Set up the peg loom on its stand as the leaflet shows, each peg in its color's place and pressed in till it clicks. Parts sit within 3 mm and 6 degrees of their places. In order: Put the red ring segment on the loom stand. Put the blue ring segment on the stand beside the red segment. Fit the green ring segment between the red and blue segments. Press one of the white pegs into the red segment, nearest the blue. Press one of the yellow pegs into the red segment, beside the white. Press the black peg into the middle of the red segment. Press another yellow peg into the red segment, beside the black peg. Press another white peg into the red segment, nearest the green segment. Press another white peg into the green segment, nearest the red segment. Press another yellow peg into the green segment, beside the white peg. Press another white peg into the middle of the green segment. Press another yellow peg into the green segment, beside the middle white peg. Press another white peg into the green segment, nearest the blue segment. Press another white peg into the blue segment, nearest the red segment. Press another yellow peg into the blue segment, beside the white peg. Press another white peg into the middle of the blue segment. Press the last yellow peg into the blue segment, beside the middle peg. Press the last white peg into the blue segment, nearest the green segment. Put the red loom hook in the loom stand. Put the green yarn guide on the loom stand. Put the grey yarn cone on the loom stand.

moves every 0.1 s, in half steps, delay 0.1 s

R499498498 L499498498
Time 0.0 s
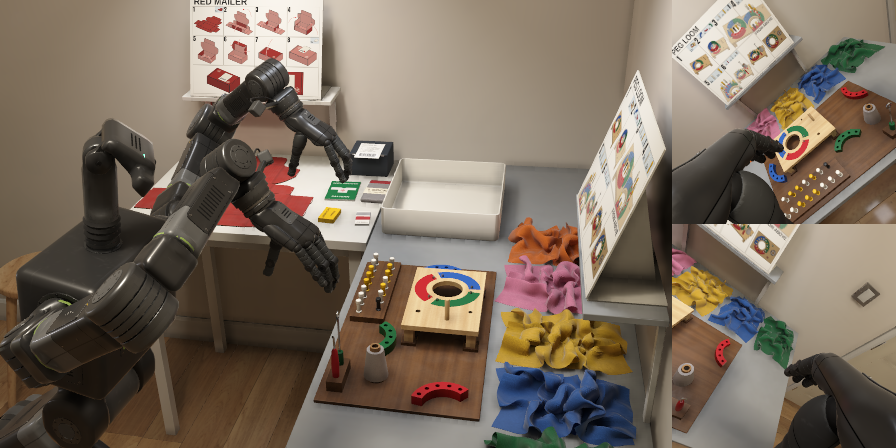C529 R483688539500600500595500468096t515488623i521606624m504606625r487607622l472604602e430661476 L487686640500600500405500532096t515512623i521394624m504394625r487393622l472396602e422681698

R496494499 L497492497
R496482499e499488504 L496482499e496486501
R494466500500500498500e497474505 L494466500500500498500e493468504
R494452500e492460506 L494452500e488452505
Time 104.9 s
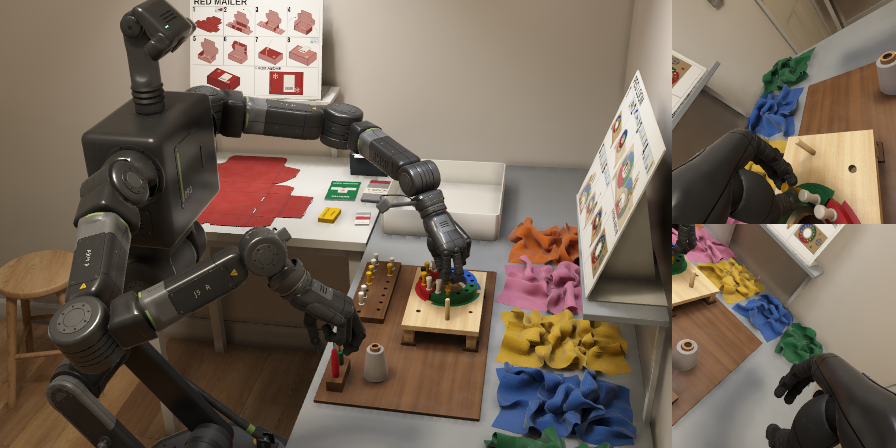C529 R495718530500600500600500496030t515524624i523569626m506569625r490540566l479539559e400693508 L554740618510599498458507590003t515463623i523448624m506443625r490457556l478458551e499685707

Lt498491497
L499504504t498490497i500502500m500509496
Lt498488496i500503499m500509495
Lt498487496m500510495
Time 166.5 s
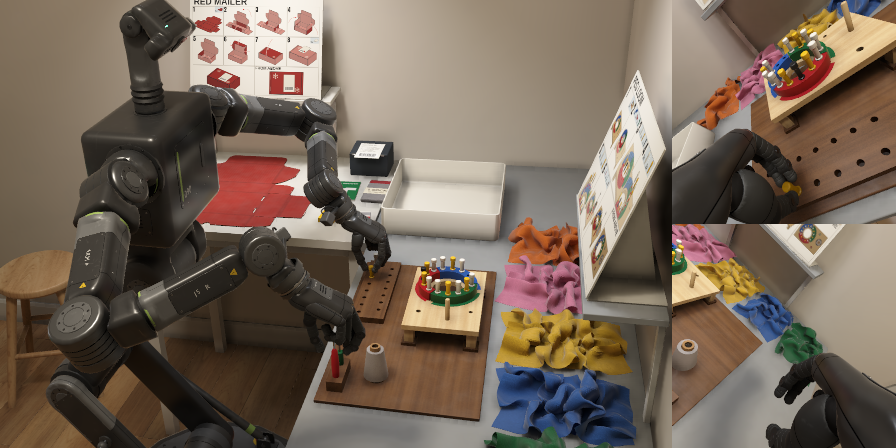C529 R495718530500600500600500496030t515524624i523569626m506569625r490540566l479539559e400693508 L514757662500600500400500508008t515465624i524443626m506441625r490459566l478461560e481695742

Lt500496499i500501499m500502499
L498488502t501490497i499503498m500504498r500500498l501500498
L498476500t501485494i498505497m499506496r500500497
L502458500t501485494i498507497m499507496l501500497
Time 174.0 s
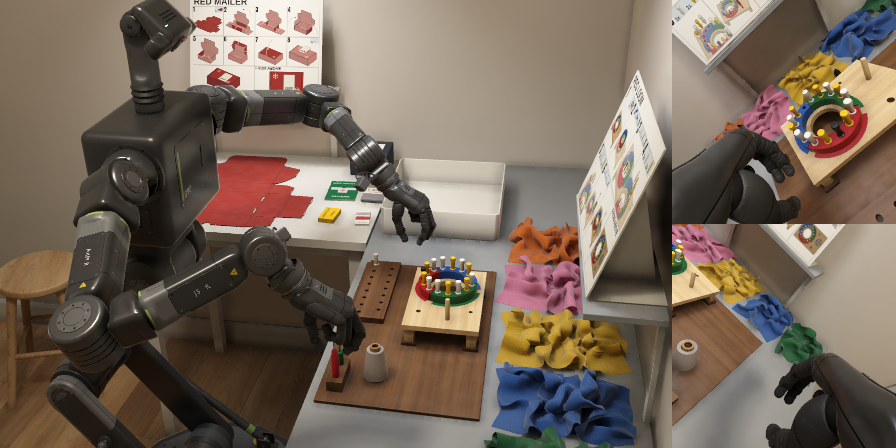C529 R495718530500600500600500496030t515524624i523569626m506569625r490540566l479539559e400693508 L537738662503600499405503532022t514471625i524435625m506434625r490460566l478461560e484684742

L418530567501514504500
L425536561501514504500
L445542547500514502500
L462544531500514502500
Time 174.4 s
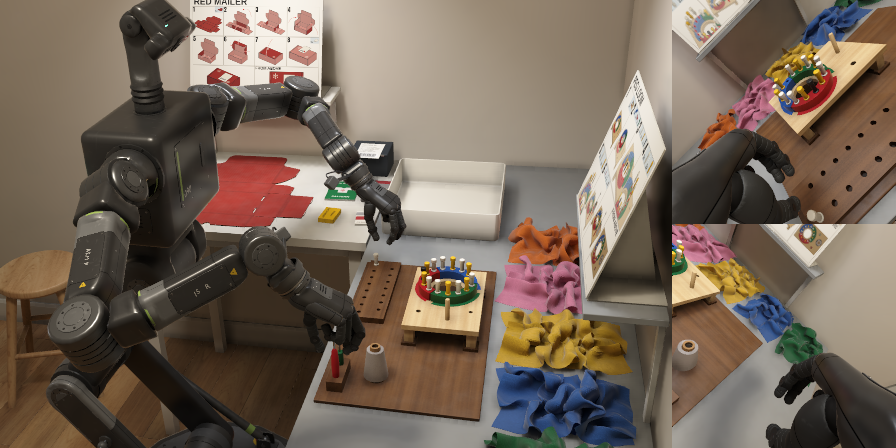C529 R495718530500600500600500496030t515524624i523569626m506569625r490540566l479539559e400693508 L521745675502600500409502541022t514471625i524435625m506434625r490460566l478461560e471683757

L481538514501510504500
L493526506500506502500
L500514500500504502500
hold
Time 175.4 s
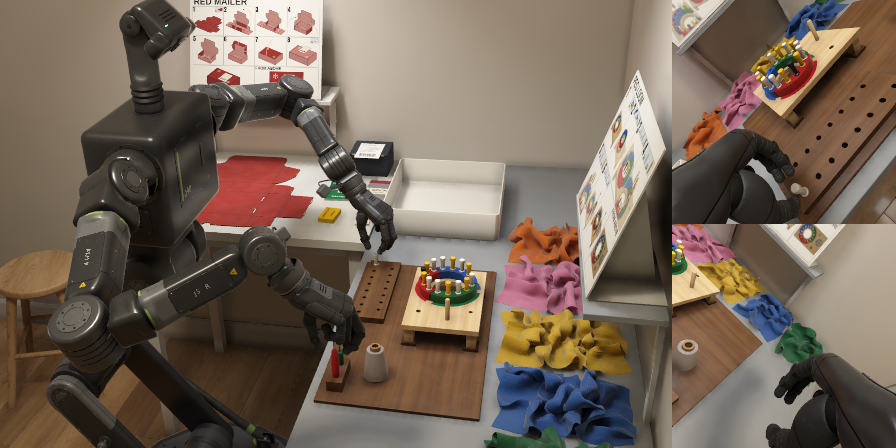C529 R495718530500600500600500496030t515524624i523569626m506569625r490540566l479539559e400693508 L517752678500600500412500548022t514471625i524435625m506434625r490460566l478461560e466684760

hold
hold
L498506502t501498500m500501500
L500514500t501493498i500502499m500503499r500500499l500500499
L500518500t500498500i500501500m500502500r500501500l501500500
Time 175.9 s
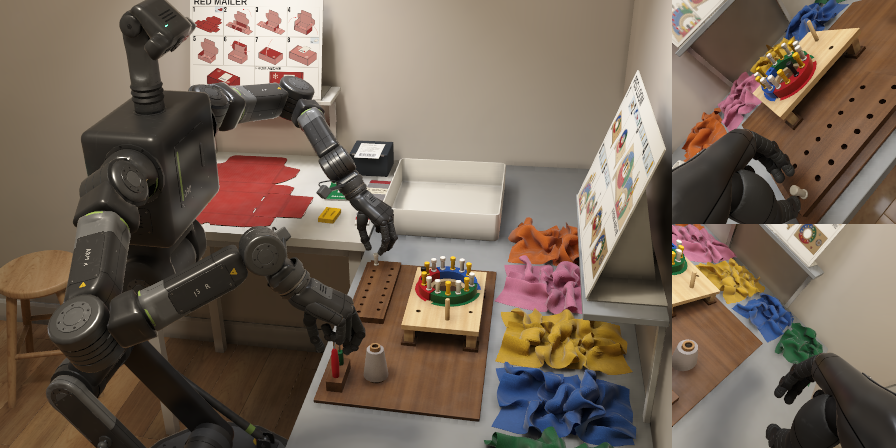C529 R495718530500600500600500496030t515524624i523569626m506569625r490540566l479539559e400693508 L517753677500600500412500548021t515471625i524435625m506434625r490460566l478461560e467684760

L500516500t500497499m500501499r500500499
L500512500500500498500t500494499i500502500m500503499r500500499l501500499
L500508500t500497500i500503500m500504500r500500501l500500501e504498499
Lt500498501i500504501r500500501
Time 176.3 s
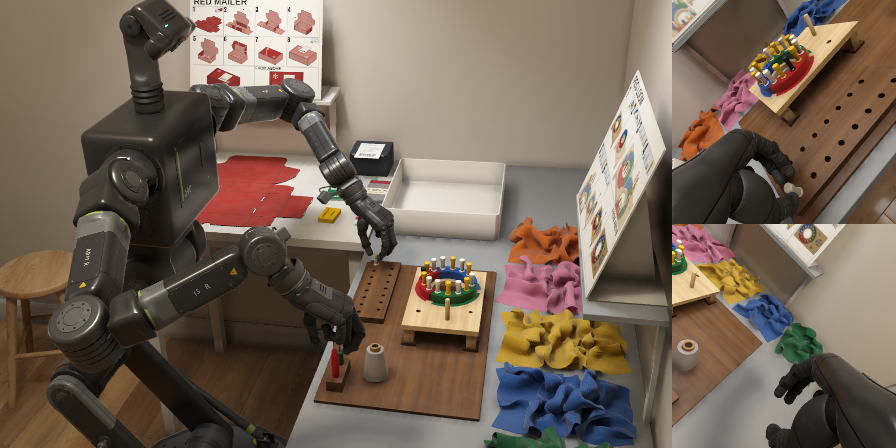C529 R495718530500600500600500496030t515524624i523569626m506569625r490540566l479539559e400693508 L517756677500600500412500548015t515466624i524436625m506437624r490460565l479461559e467686759

Lt500499501i500503501m500503501l500500501
Lt500497500i500505500m500504500
Lt500495500i500507499m500505500
Lt500501500i500506500m500500499
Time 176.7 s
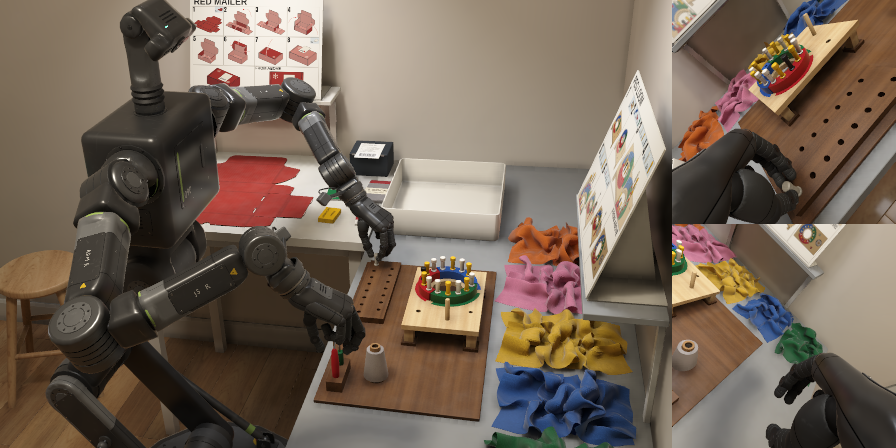C529 R495718530500600500600500496030t515524624i523569626m506569625r490540566l479539559e400693508 L517757677501600500412500548008t515464625i524441626m506441626r490460566l479461560e467685759

L500496500t500501500i500505500m500499500
L500488500t500498499i500504500m500502499
L500476500t501491498i499502499m500505499r500500499l500500499
L505458497500498500500t501487497i499503498m500506498r500500497l501500497
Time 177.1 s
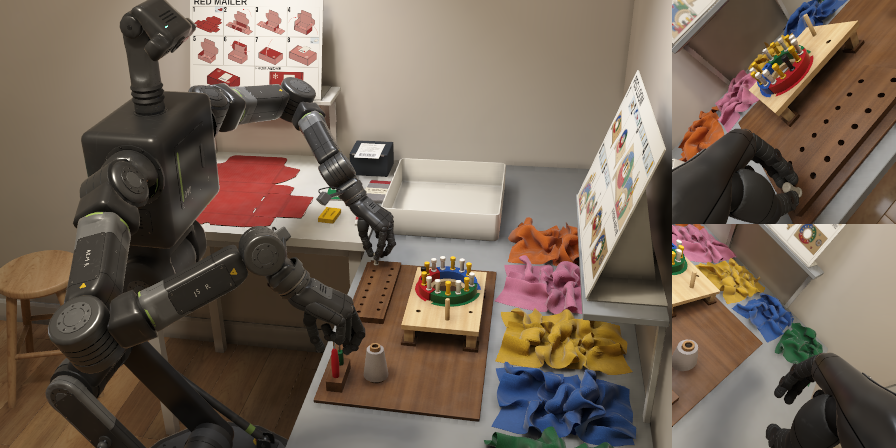C529 R495718530500600500600500496030t515524624i523569626m506569625r490540566l479539559e400693508 L517756677500600500412500548006t515465625i524446626m506441625r490460566l479461560e467685759

L514442489500496500500t501487496i499503498m500506498
L534432470500496500500t501488496i499505498m499507497r500500497
L553432452500496500500r500500497l501500497
L568436438500494498500r500500497
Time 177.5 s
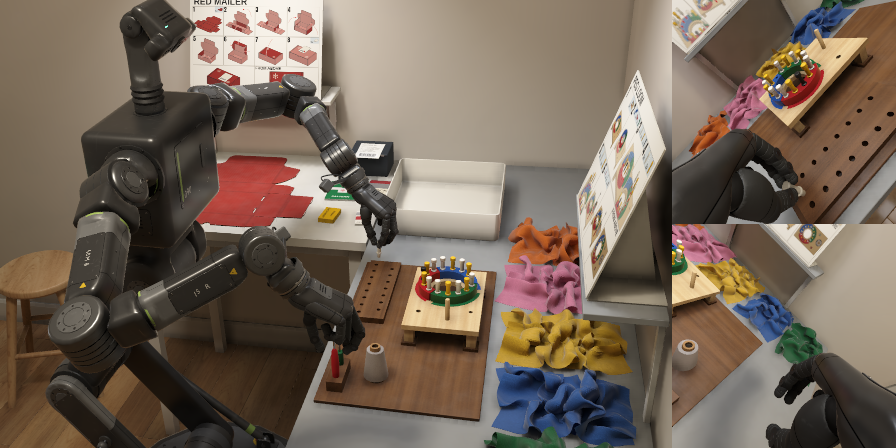C529 R495718530500600500600500496030t515524624i523569626m506569625r490540566l479539559e400693508 L520746674501600500411501546003t516462625i524446625m507442626r490460563l479461557e470683758

L574444435t500489496m500508496r500500497
L577454432502496498500r500500497l500500498e566494426
L579460432500494498500t500488496l500500498e563488423
L579466430500494498500t500487496i499505498r500499497
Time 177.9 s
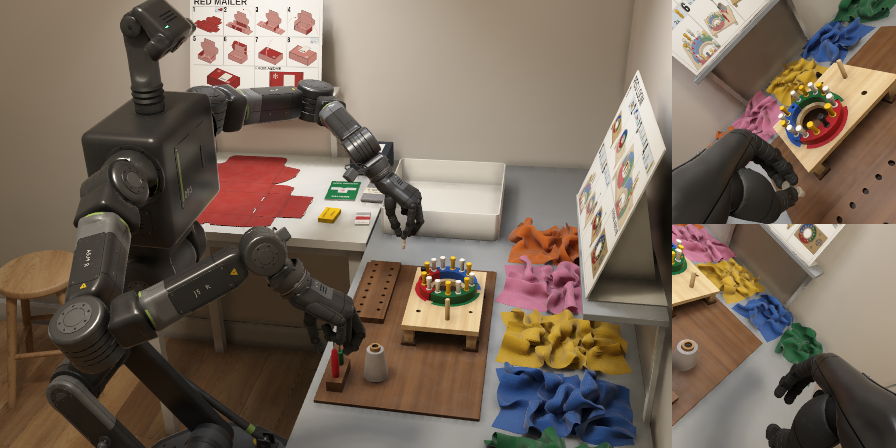C529 R496718530500600500600500496030t515524624i523569626m506569625r490540566l479539559e400693508 L535734661501600500410501543002t516462624i524447625m506442626r490460560l480461554e483682745

L579470430500494498500t500485495m499509496l500499498
L583474429i498505497
L581480429499496496500t500485494m499510495r499499499
L579488432499494496500i498505498r499499499l500499499
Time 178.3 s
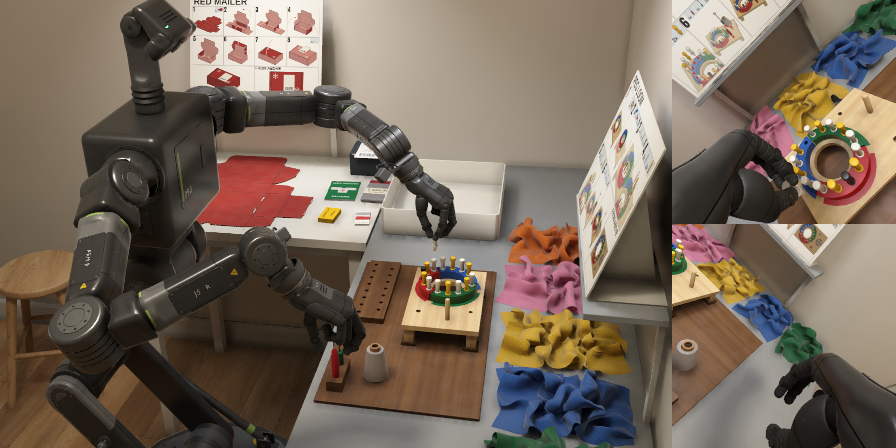C529 R496718530500600500600500496030t515524624i523569626m506569625r490540566l479539559e400693508 L552729646501600500408501540001t516461624i524448625m506442626r491459557l479460552e494680727

L574498435501494496500e526496404
L555518453501494496500e516500425
L533532472499496496500t499486495r500498499l500499500
L514538491
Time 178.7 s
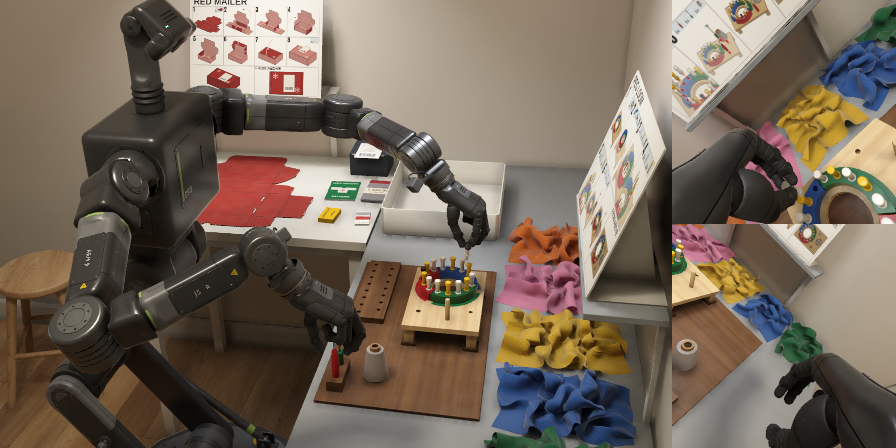C529 R496718530500600500600500496030t515524624i523569626m506569625r490540566l479539559e400693508 L567728633503600501407502536001t516461624i523447625m505442625r490459556l478459551e500680709

L504528501
L501514504
hold
hold
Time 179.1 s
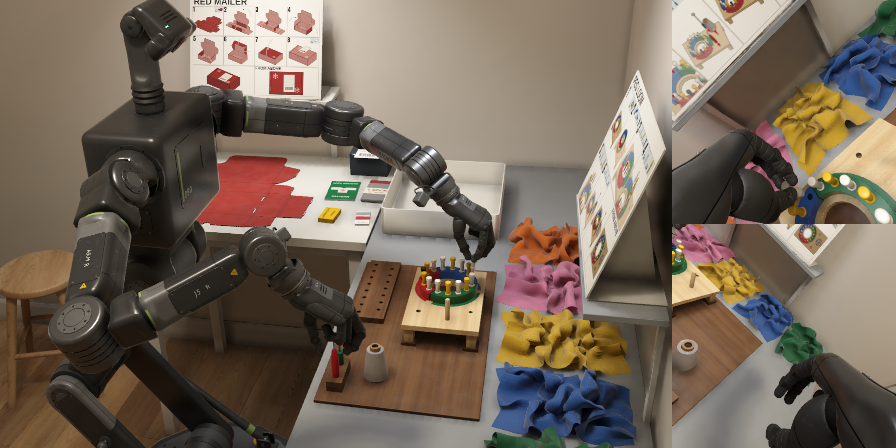C529 R495718530500600500600500496030t515524624i523569626m506569625r490540566l479539559e400693508 L569735631504600500407503535001t515461624i523448625m505442625r490457556l478458551e500683706

hold
hold
L497498503
L497498505
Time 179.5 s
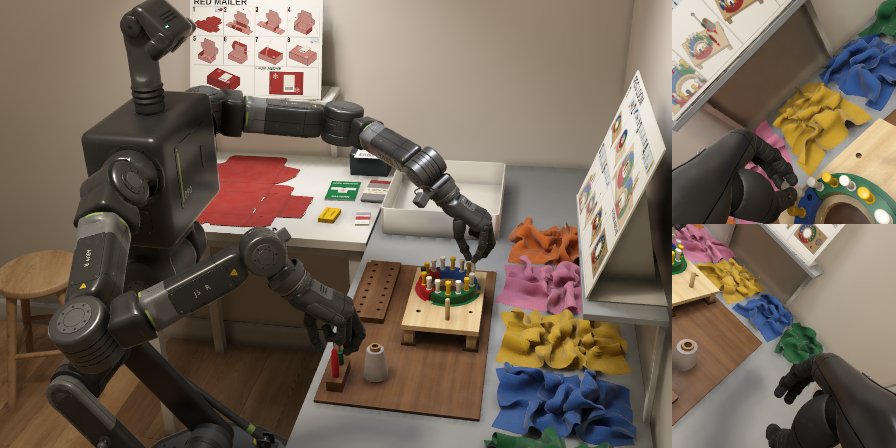C529 R495718530500600500600500496030t515524624i523569626m506569625r490540566l479539559e400693508 L569735631504600500407503535001t515461624i523448625m505442625r490457556l478458551e500683706

hold
hold
Lt498486494i499504498
hold
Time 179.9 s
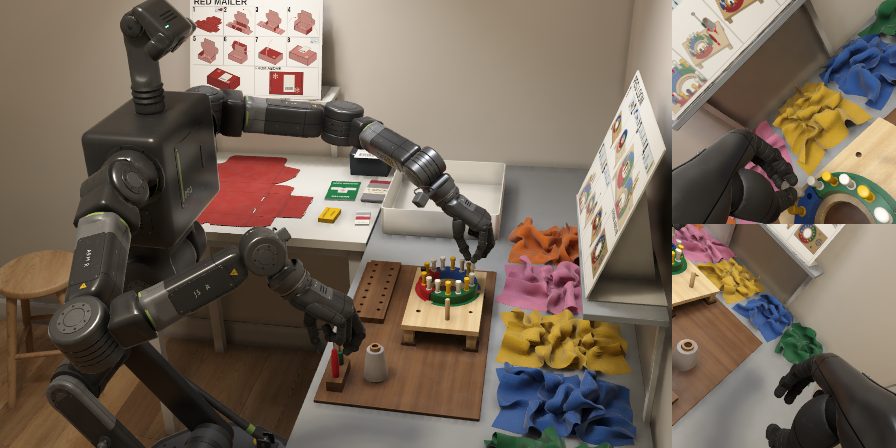C529 R495718530500600500600500496030t515524624i523569626m506569625r490540566l479539559e400693508 L569735631504600500407503535001t515461624i523448625m505442625r490457556l478458551e500683706

hold
L495506503501500496500
L492516502502500491500
L494518499502500491500
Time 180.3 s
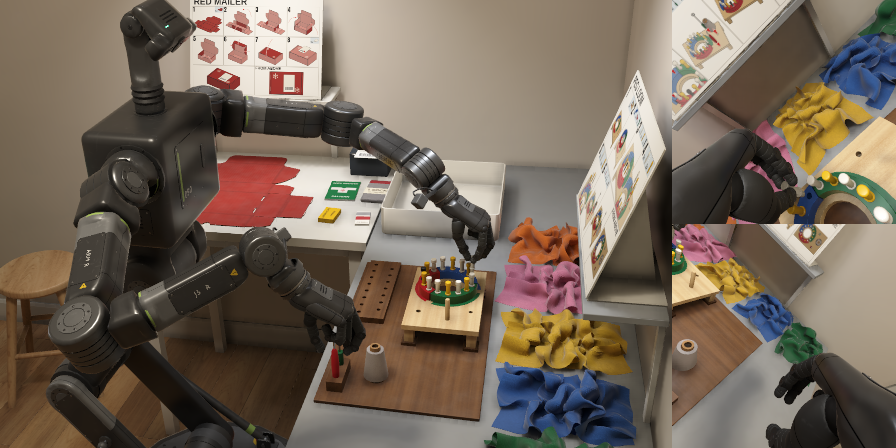C529 R496718530500600500600500496030t515524624i523569626m506569625r490540566l479539559e400693508 L569736631506600501407505535001t514461624i523448624m505442625r490457556l478458551e500683706

L498512500t499486495i500503499m500511494
L498510502
L498510502
L498508502t499488496i499502499m501510495
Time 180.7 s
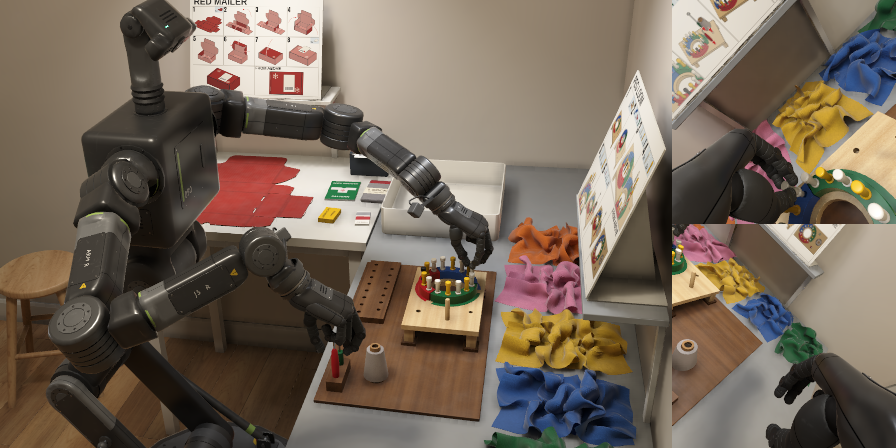C529 R496718530500600500600500496030t515524624i523569626m506569625r490540566l479539559e400693508 L568739631508600502407507536001t514461624i524448624m505442625r490457556l478458551e499685706

L498506502t499491497i499500500m501509496
L498506502t499490497
L498506502
hold
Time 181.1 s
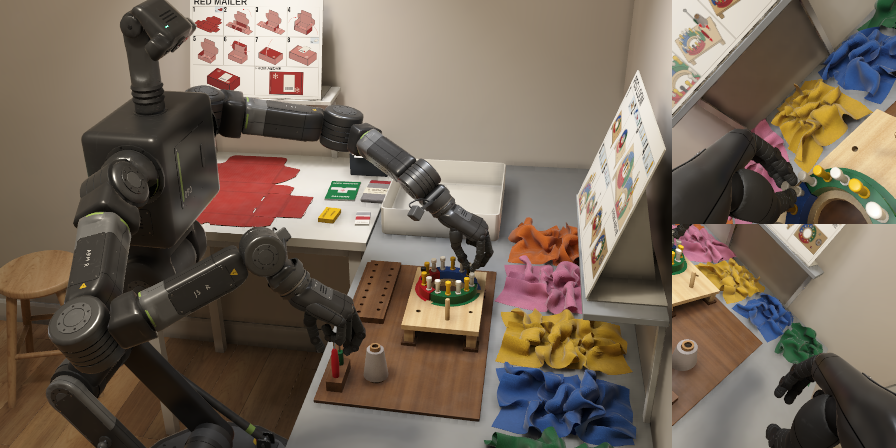C529 R495718530500600500600500496030t515524624i523569626m506569625r490540566l479539559e400693508 L568741631509600502407508536003t514462624i523448624m507442625r490457556l478458551e499686706

Lt500487496i500501500m499510496
Lt500486495i500502499m499511495
Lt500485494i500503499m499512494
Lt500485495
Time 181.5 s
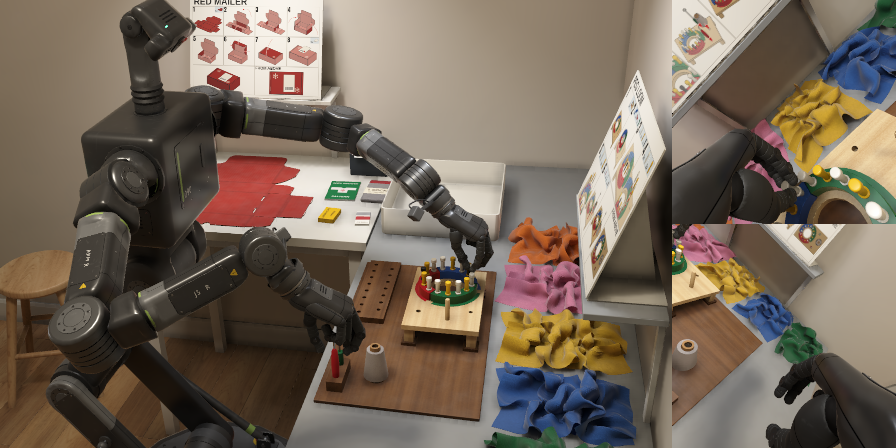C529 R495718530500600500600500496030t515524624i523569626m506569625r490540566l479539559e400693508 L568741631509600502407508535002t514461624i524448624m507441625r490457556l478458551e499686706

L497506503t501480492i499505498m499515492
L497510503i498505498
L497516503t501479491
L497518505m498515492
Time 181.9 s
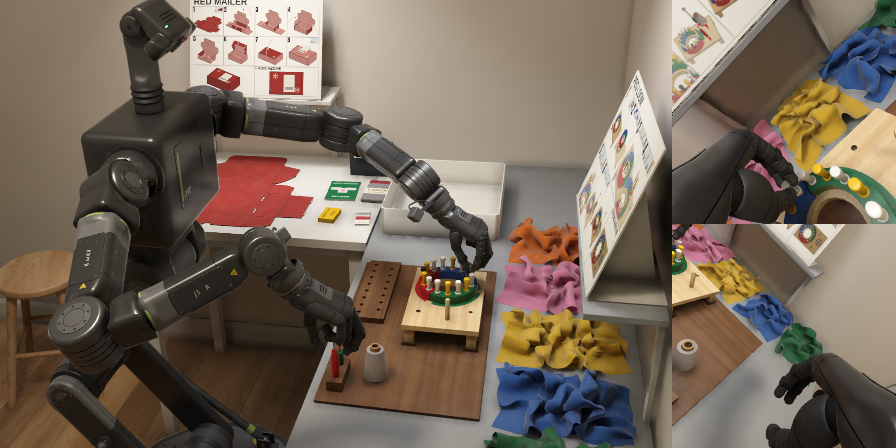C529 R495718530500600500600500496030t515524624i523569626m506569625r490540566l479539559e400693508 L568741631509600502407508535001t514461624i524449624m507442625r490457556l478458551e499687706

L497520505
L497522505
L497522505
hold
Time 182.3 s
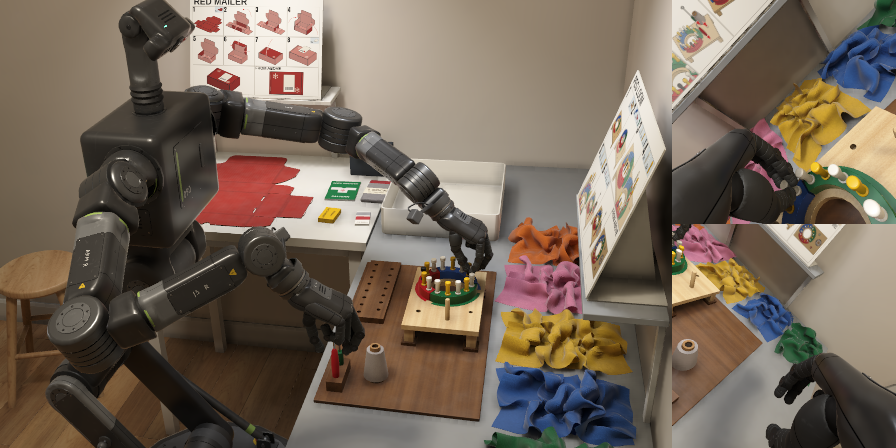C529 R495718530500600500600500496030t515524624i523569626m506569625r490540566l479539559e400693508 L568742631509600501407508536000t514460624i523448624m506442625r490457556l478458551e499687706

hold
hold
hold
L498506502t501485494i499503499m500512495
L498502502t500495498i500501499m500504498
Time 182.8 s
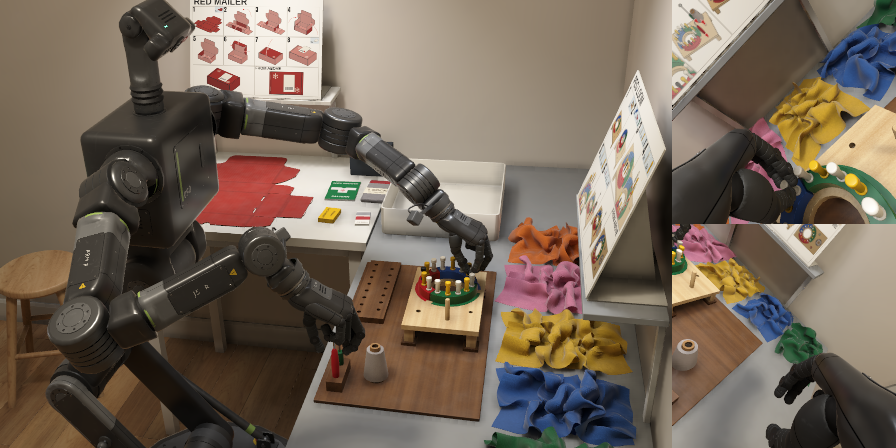C529 R495718530500600500600500496030t515524624i523569626m506569625r490540566l479539559e400693508 L568743631509600501407508536000t514460624i523448624m506442625r490457556l478458551e499688706

L498500502t500501500i500499500m500499500
Lt500501500
Lt500501500i500498500m500499500
Lt500502500i500497500m500498500
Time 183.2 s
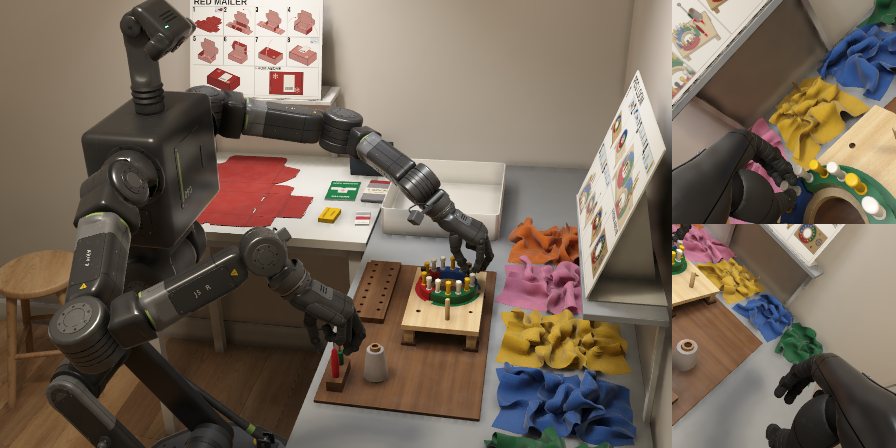C529 R496718530500600500600500496030t515524624i523569626m506569625r490540566l479539559e400693508 L568743631509600502407508536004t514462624i523447624m506440625r490457556l478458551e499688706

L498496502t500507500i501491501m500494500r500501501l500501501
L498492502t501508500i501488501m500493500r500501502l500500503
L498482502t501506500i500488501m500494500r500502506l500501503
L497470503i500495500m500499500r500501504l501502506
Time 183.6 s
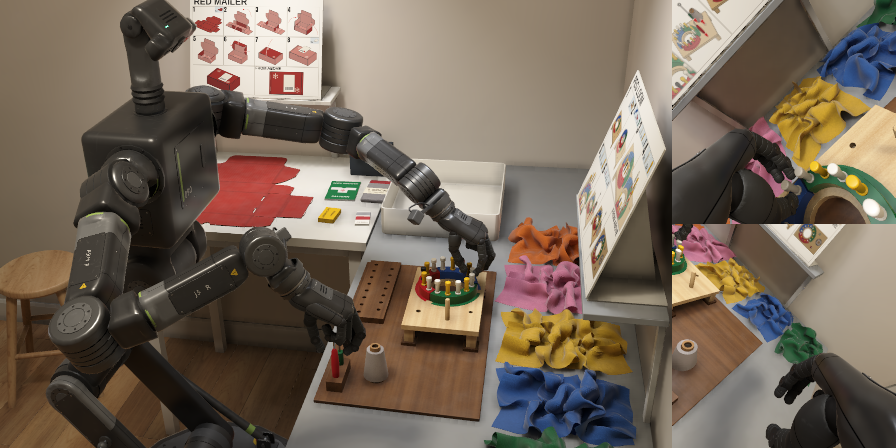C529 R496718530500600500600500496030t515524624i523569626m506569625r490540566l479539559e400693508 L568743631508600502407507535019t514469624i524438625m506433625r490458557l478459553e499687706

L494452511m500503500r500503504e503472516
L489440523498500502500i500502500r500502503l500500503
L475436546r500501503l500500502
R499498504i500499500 L462442568499502504500r500500502
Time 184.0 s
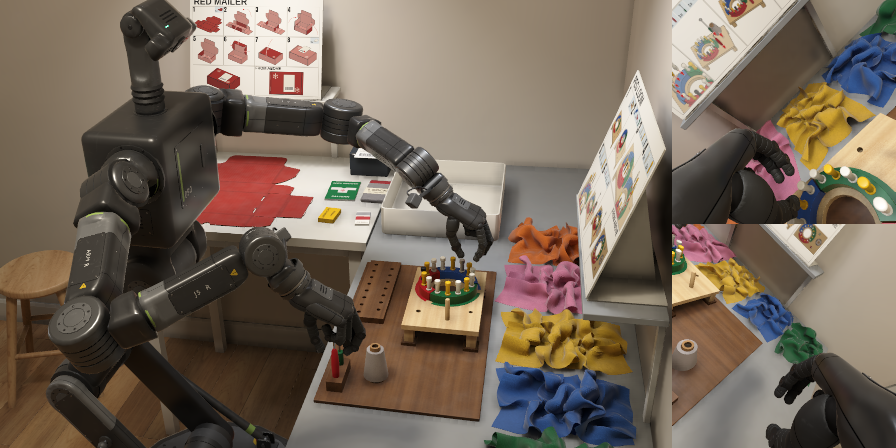C529 R496718530500600500600500496030t515524624i523569626m506569625r490540566l479539559e400693508 L567733634508600501407507535020t515470624i524435625m506435625r490461563l478460558e499683709

R498498517t500501500m500499500 L455450584r500500502
R497500533 L454458588r500499502l501500501
R495504554 L452466590501500504500
R495508571 L452470590e459478585
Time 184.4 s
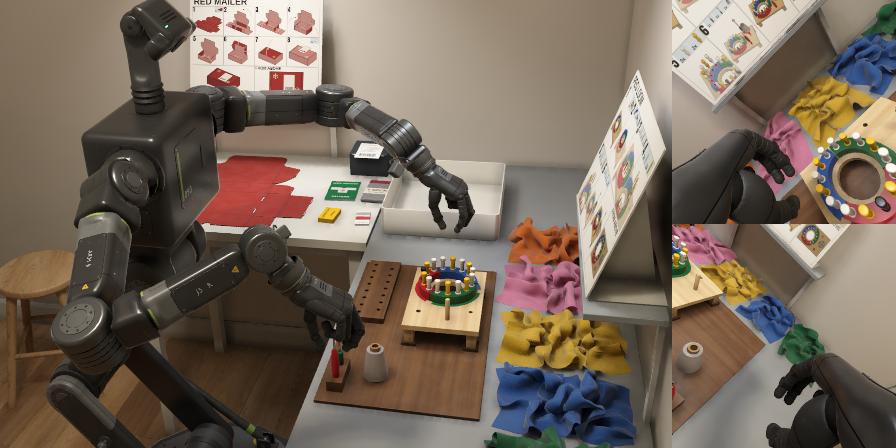C529 R495719534500600500600500496028t515525624i523568626m506569625r490540566l479539559e401694508 L558723650507600501407506536020t515471624i524436625m506435625r490460565l479461559e495679727

R495514589 L451474593499502504500
R495522599 L451478593499502504500
R494534604 L451482593499502504500
R494548595 L450484591
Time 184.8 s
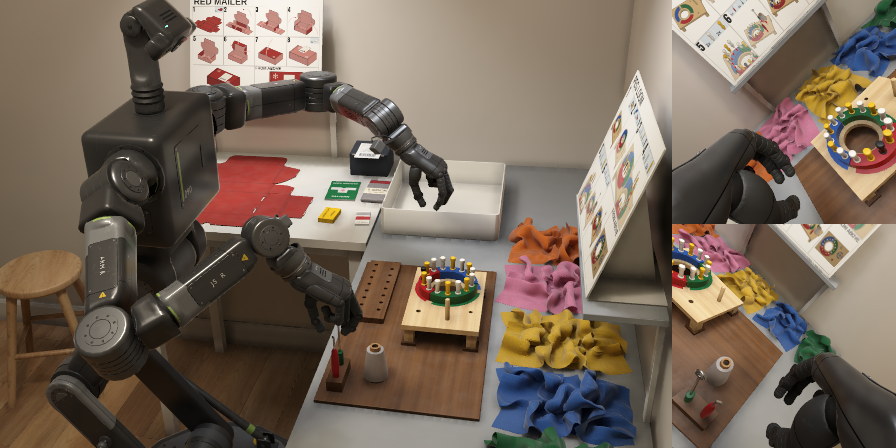C529 R495723552500600500600500496028t515525624i523568626m506569625r490540566l479539559e407700512 L548719669505600500407504537020t515471624i524436625m506435625r490460566l479461560e485675745

R495568571 L449486593499500504500
R495580542 L450490591
R496580519 L454494582501502504500
R497566507 L460498568501502504500
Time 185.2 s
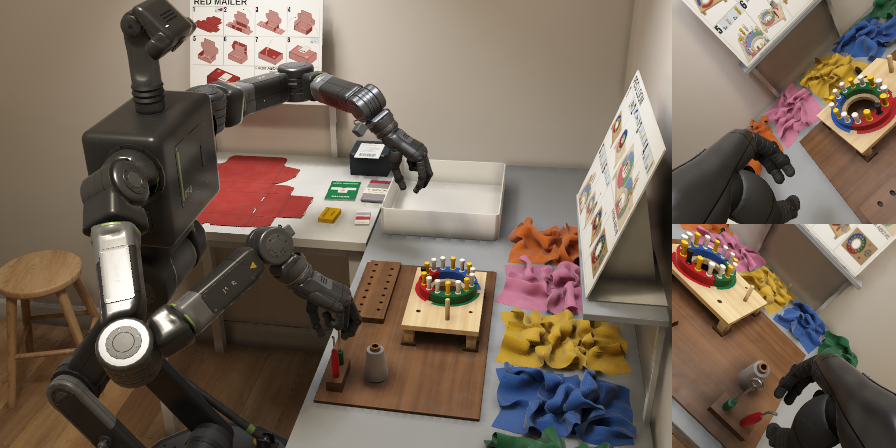C529 R494737565500600500600500496028t515525624i523568626m506568625r490540566l479539559e411710518 L538716688503600500407503537020t515471624i524436625m506435625r490460566l479461560e470673760

R500548498 L469506554
R500530498 L480510539499500504500
R500514498 L490508519
hold
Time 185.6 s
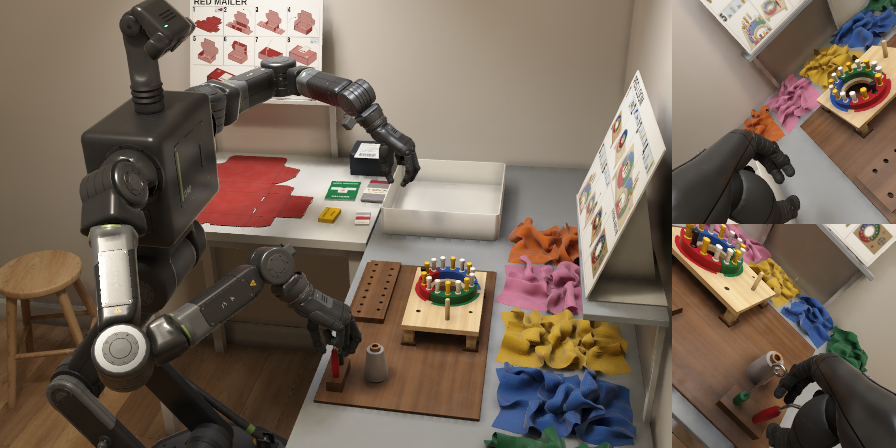C529 R494746566500600500600500496028t515525624i523568626m506568625r490540566l479539559e408714519 L532718698501600499407501538020t515471624i524436625m506435625r490460566l479461560e459671767

hold
hold
L500498500
R500500500t500502500i500497500m500497500
R500514500i500498500m500498500
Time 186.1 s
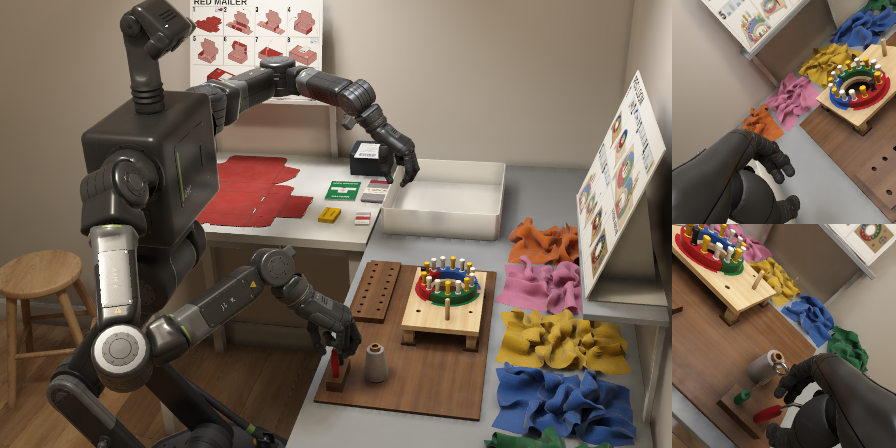C529 R494746566500600500600500496028t515525624i523568626m506568625r490540566l479539559e407714519 L532718698500600500407500538020t515471624i524436625m506435625r490460566l479461560e458671767

R500528502502500500500t501507499i500496499m500496499r500501498l500501499
R500528500t500500501i500499500m500499500r500501500l500500501
R498518500t500504499i500497499m500497499r500500499l500500499
R500508500t499498500i500501500m500500501r500500501l500500501
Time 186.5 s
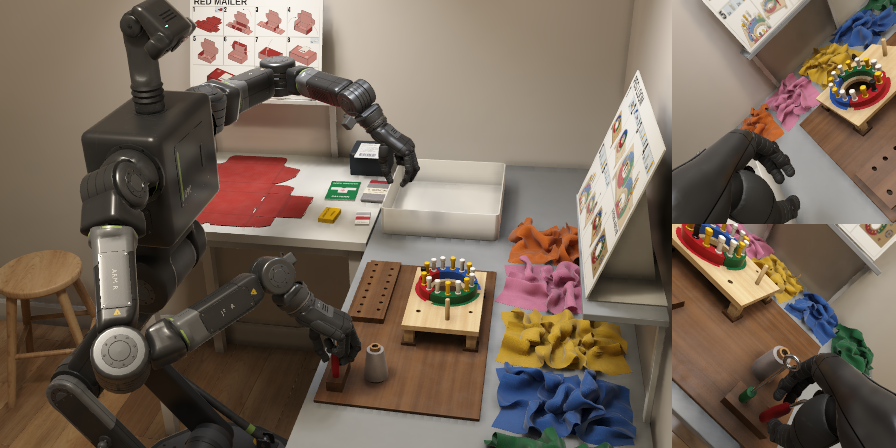C529 R494751566500600500600500496021t515529624i523565625m506565625r490541565l479539559e406715520 L532718698500600500407500538020t515471624i524436625m506435625r490460566l479461560e458671767

hold
Rr500500501
Rt500501501i500498501m500497500
Rt500504500i500496500m500494499
Ri500495500m500494499
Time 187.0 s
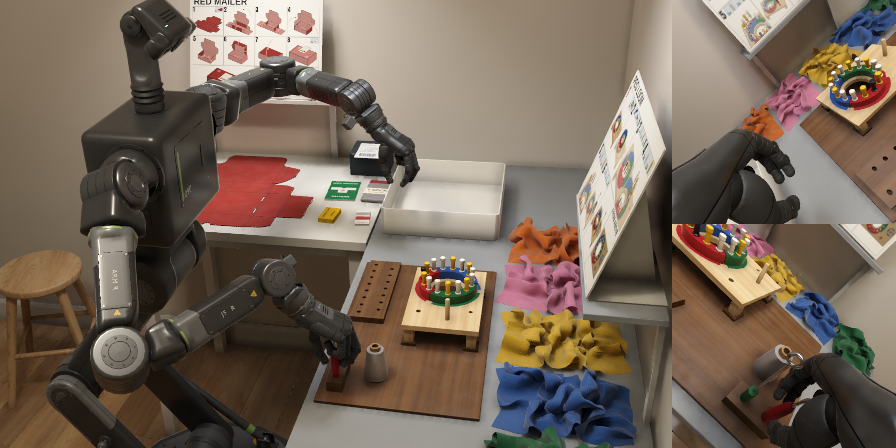C529 R494752566500600500600500496022t515528624i523565625m506565626r490540566l479539560e406716521 L532718698500600500407500538020t515471624i524436625m506435625r490460566l479461560e458671767

Rt500505500i500494500m500494500
Rt500504500i500495500m500495500
Ri500495500m500495500
Rt500499500i500494500m500500499
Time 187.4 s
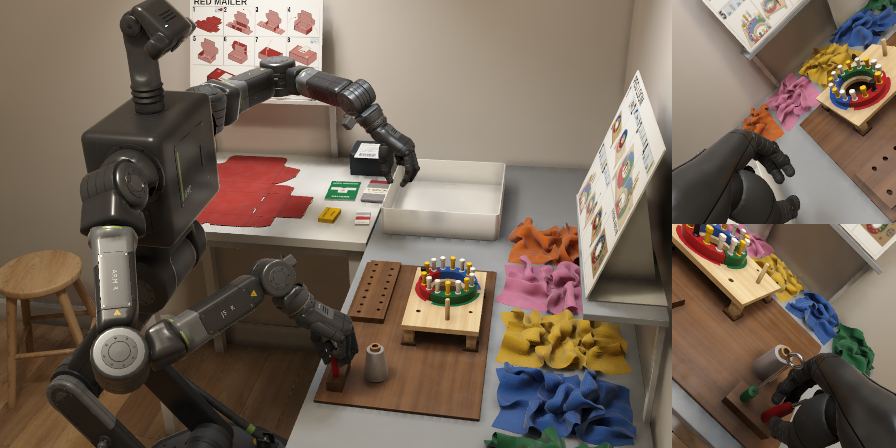C529 R494752566500600500600500496010t515533624i524559626m506558626r490540566l479539560e406716521 L532718698500600500407500538020t515471624i524436625m506435625r490460566l479461560e458671767

R498500498i500496500
Rt501507498i500498499m500497499r500500499l500500499
Rt501513496i499497498m500494498r500500497l500500497
R500498498t501510498i499499499m500496499l501500497
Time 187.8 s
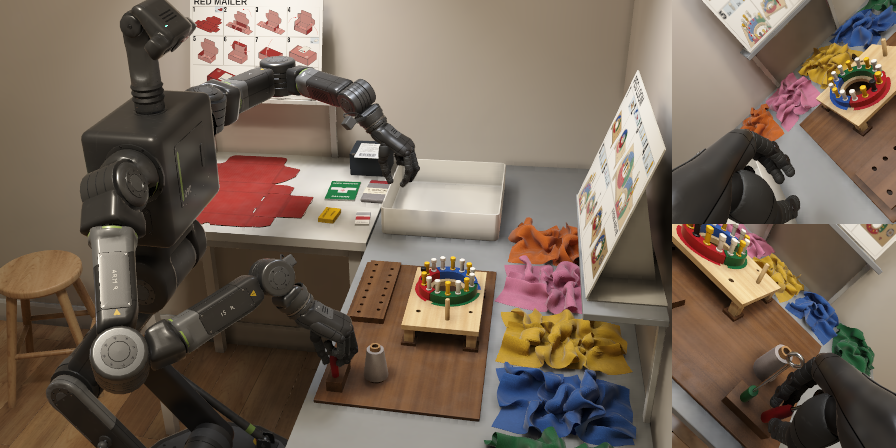C529 R494752566500600500600500496009t515532625i524555626m506557625r490540566l479539560e406716520 L532718698500600500407500538020t515471624i524436625m506435625r490460566l479461560e458671767

R500488498t501509498i499497498m499495498r500500497e505492495
R500474500t501509498i499496498r500500497l501501498e510488492
R500456500t501510497i499495498m499494497l501500498
R500438500r500500497l500500498
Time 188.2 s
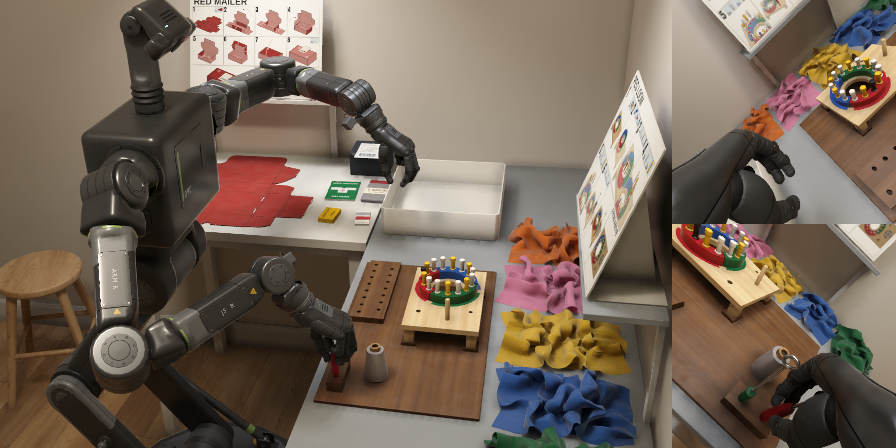C529 R494750566500600500600500496007t515534624i524556625m506557625r490540562l479540556e407714520 L532718698500600500407500538020t515471624i524436625m506435625r490460566l479461560e458671767

R500416498r500500497l500500498
R500400500l500500498
R505390505t500509497r500501497l500501498
R516396515t500511496i499495498m500494497l500501498
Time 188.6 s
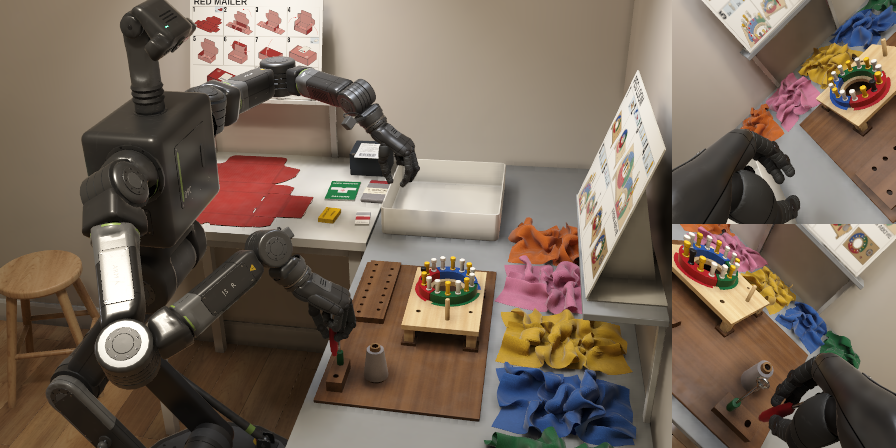C529 R494734566501600500600499496007t516534624i524556625m506556625r490540559l479540554e412710518 L532718698500600500407500538020t515471624i524436625m506435625r490460566l479461560e458671767

R534410534t500512496i499494498m500493497
R552428552500500500500t500509498i499496499m500494498r499501499l500501499
R568454567l500501499
R573474574r499501499
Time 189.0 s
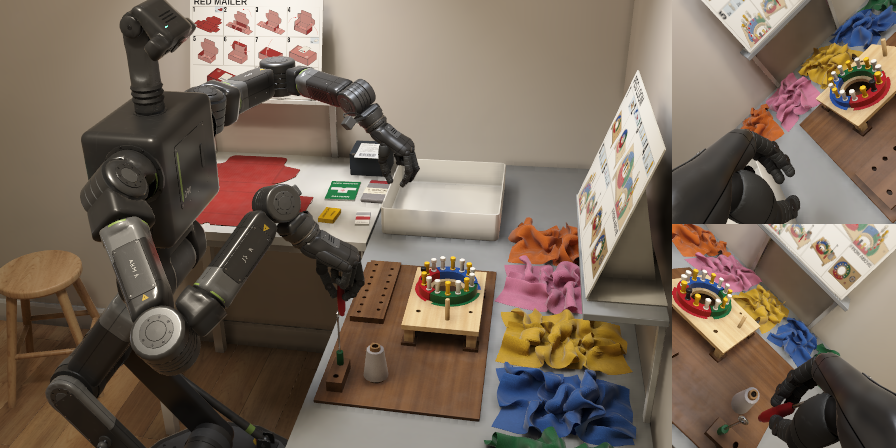C529 R500715572501600501600499496007t515534624i524556625m506556625r490541557l478541552e429706522 L532718698500600500407500538020t515471624i524436625m506435625r490460566l479461560e458671767

R577492579500500498500t500510497m500494497r500501499
R576504578 L498498498
R573516574t500513496i499494498m500493496r500501499
R573524574t500514495m500492495
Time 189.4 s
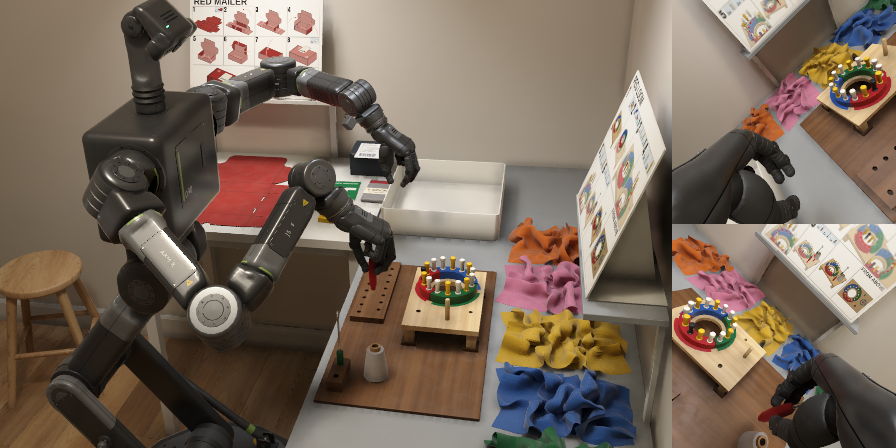C529 R516713588501600500600499496007t515534624i524556625m506556626r490542556l478542551e448706536 L532718698500600500407500538020t515471624i524436625m506435625r490460566l479461560e458671767

R571536573m500492496
R566544568
R558558561501500496500t500513496m499491496
R548568549e512516545
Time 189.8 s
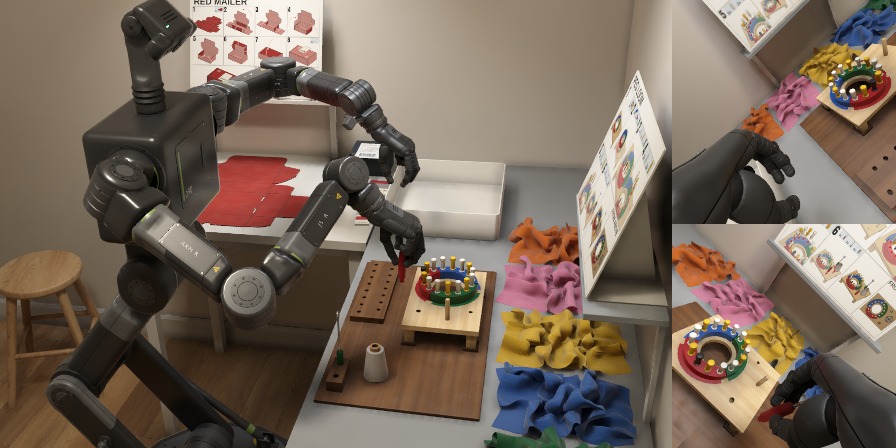C529 R531719603500600500600500496006t515535624i524556625m507557625r490543556l478542551e459706551 L532718698500600500407500538020t515471624i524436625m506435625r490460566l479461560e458671767

R528572527
R510564508
R500550498
R497532497t500509497i499496498m500493496
